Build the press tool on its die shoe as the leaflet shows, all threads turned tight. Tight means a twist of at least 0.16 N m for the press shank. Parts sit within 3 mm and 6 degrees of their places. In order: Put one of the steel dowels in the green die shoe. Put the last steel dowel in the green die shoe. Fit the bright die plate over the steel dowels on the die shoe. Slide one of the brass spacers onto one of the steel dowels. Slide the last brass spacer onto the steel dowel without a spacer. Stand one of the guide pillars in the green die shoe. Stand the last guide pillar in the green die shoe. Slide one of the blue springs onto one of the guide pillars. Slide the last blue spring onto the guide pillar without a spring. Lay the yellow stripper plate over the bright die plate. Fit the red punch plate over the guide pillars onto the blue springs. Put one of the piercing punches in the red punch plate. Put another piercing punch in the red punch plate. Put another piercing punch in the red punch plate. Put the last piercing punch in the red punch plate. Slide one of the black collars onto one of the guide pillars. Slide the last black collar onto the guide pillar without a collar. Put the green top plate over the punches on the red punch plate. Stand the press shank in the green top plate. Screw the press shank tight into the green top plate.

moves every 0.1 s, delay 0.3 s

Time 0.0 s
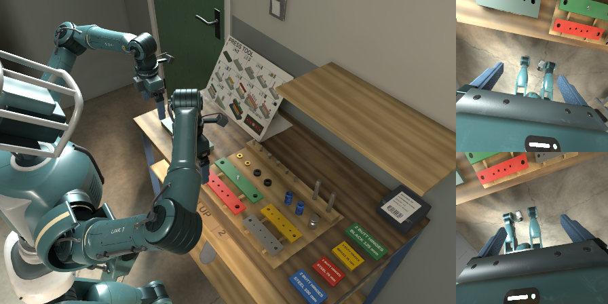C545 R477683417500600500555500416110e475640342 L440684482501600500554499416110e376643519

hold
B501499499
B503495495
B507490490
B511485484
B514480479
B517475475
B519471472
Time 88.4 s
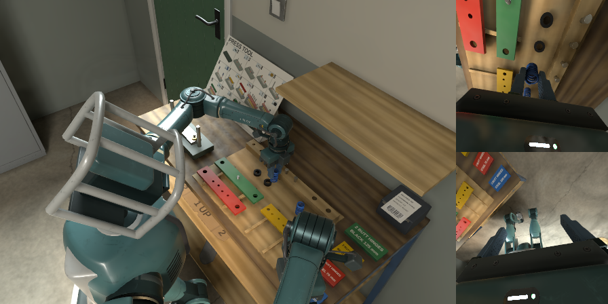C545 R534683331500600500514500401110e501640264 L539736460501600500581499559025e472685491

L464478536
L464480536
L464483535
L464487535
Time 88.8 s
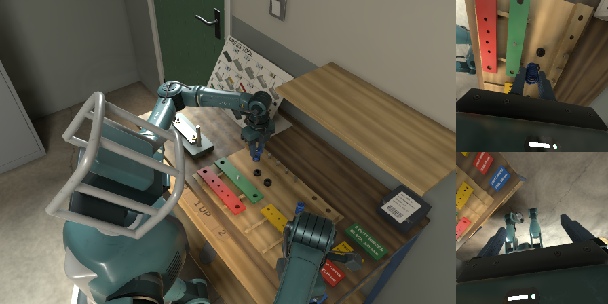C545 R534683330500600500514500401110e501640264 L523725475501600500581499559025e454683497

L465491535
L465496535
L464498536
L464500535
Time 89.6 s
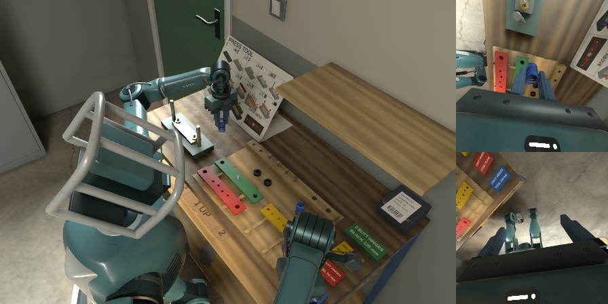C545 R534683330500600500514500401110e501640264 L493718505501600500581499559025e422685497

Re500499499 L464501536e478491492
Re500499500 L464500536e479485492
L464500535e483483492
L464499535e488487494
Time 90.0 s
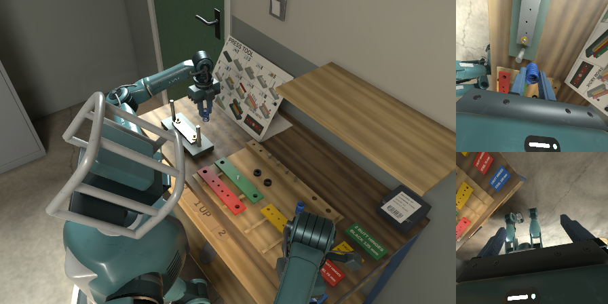C545 R534683331500600500514500401110e501641264 L477718520501600500581499559025e412687493

L464499535
L465500535
L465500534
L467501532
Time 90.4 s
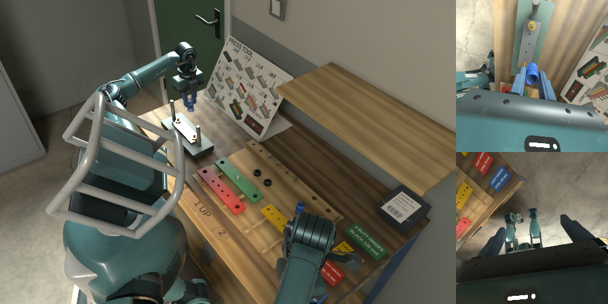C545 R534683330500600500514500401110e501641264 L462718535501600500581499559025e404681490

L471502528
L479502521
L486502514
L493502508
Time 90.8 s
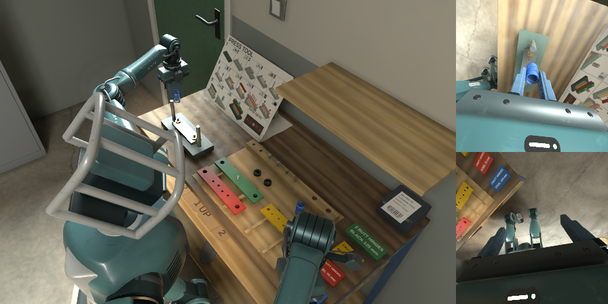C545 R534683331500600500514500401110e501641264 L447719549501600500581499559025e403680490

L497502503
L500502501
hold
hold
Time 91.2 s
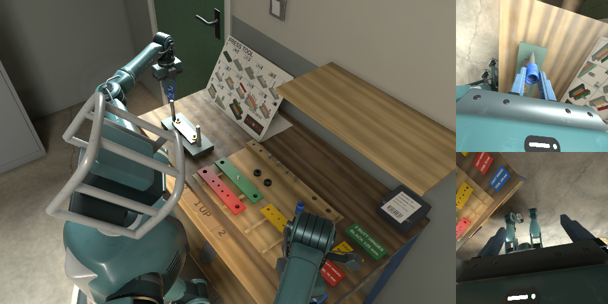C545 R534683331500600500514500401110e501641264 L442719554501600500581499559025e405679490

hold
L500501499
L499502500
L498503500
L498505501500501500500e499503500
L499508500e499505501
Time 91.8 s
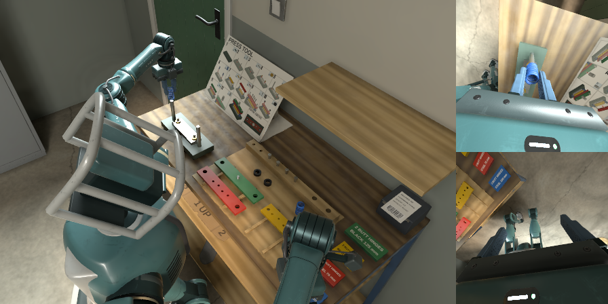C545 R534683330500600500514500401110e501641264 L442720554501600500581499559025e405679490

L500511500
L500516500
L500526500
L500535501
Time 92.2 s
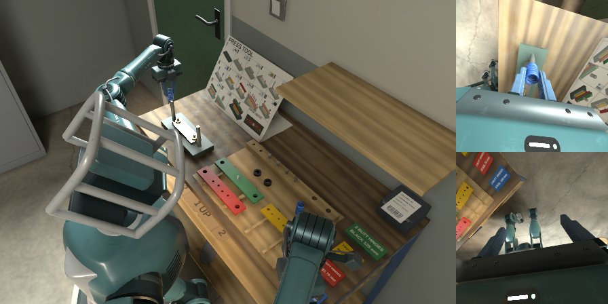C545 R534683331500600500514500401110e501640264 L442722555501600500581499558025e404681490

L500530500
L501526498499500500500
L501525498
L501526499
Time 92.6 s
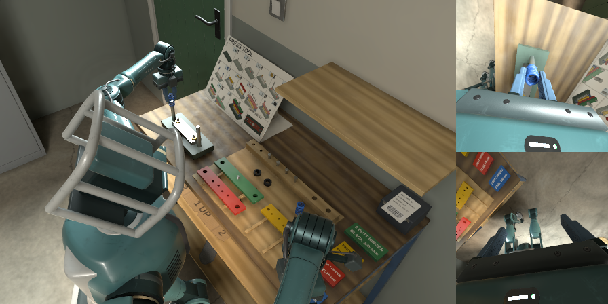C545 R534683331500600500514500401110e501640264 L442731555501600501581499558025e403682490

L501524499e501505500
L501519499e501507501
L500514499
L500509499
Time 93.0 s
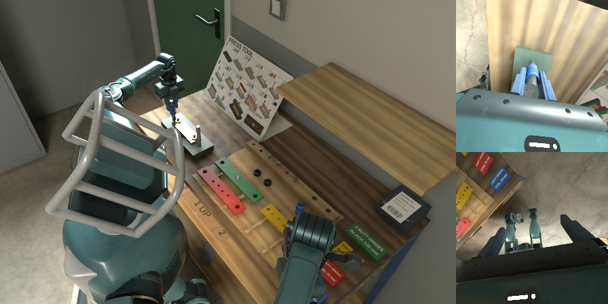C545 R534683331500600500514500401110e501640264 L442742554501600500581499559025e403683490

L500505499
hold
hold
L500500499499500500512
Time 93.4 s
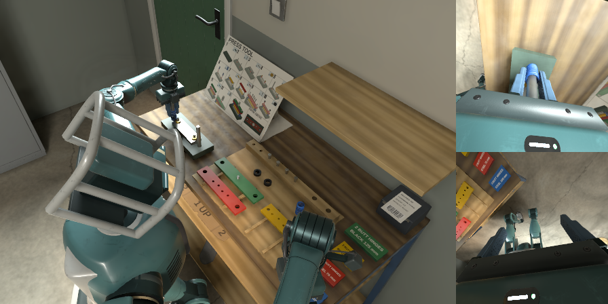C545 R534683331500600500514500401110e501640264 L442748554501600501581499559025e403685490

hold
L500499500500500500500
hold
hold
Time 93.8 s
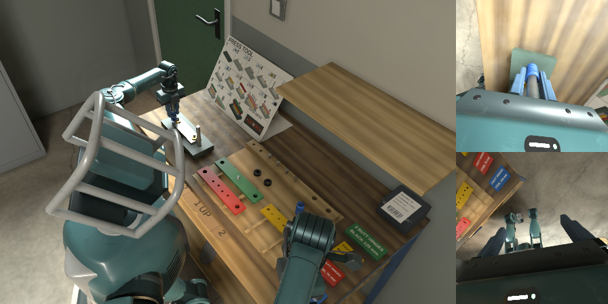C545 R534683331500600500514500401110e501640264 L443749554501600500581499559030e404685490

hold
L500499500
L500491500
L500481500
L500469500
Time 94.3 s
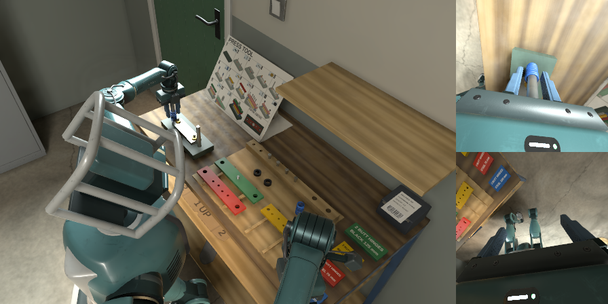C545 R534683330500600500514500401110e501640264 L443748554501600500581499559037e404685490

L500461500
L502460499
L504465497e502498501
L510478490
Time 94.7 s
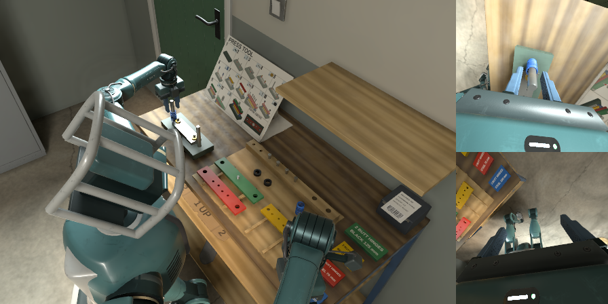C545 R534683331500600500514500401110e501640264 L443739554501600500581499559037e403683490

L517490483
L525497475
L532499468
L537500463
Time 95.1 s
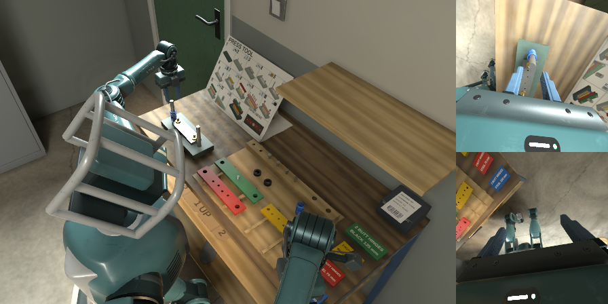C545 R534683331500600500514500401110e501641264 L445726551501600500581499558037e403682490

L538501462
L539501461e507504504
L539500461
L539500461
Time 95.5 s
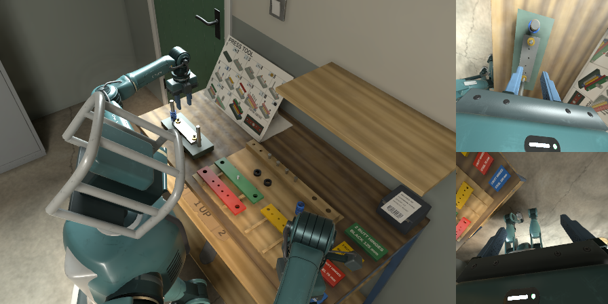C545 R534683330500600500514500401110e501640264 L459726537501600501581499558037e402681489

L538500461
L539500461
L539500461
L539500461
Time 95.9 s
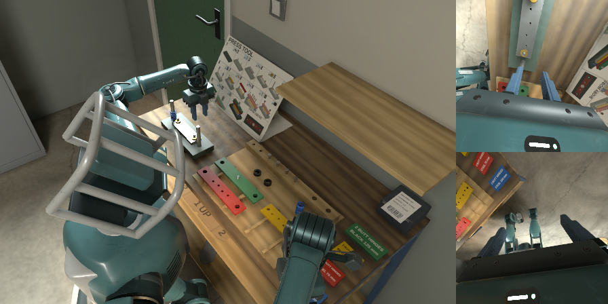C545 R534683330500600500514500401110e501641264 L475726521500600500581499559037e406682491

L539500461
L539500461
L539500461
L538500461
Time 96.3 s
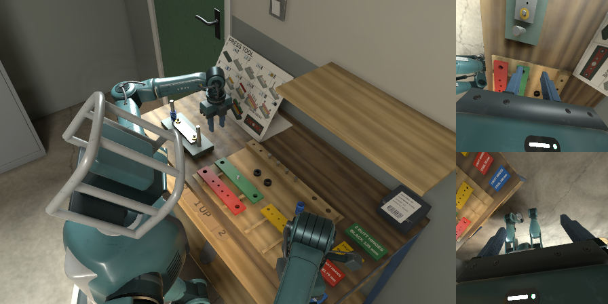C545 R534683331500600500514500401110e501641264 L492726504501600500581499559037e416682495

L538500462
L539500461
Re500500500 L539500461e547502497
L539500461
